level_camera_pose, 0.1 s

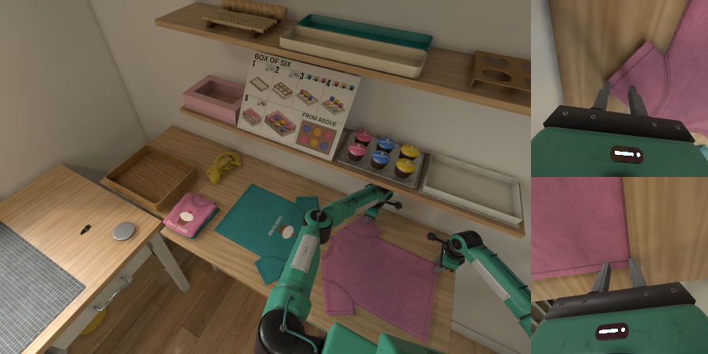R 717 1065 454, 0 100 0, 49 -1 87, 34. L 484 1067 688, 0 100 0, -49 0 -87, 34. Base. Camera 1091, 0 75 66, 100 0 0
R679766363500600500549499587034 L621767422500600500451500413034 B500500500

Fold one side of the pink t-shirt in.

R679767364500600500549499587034 L621768422
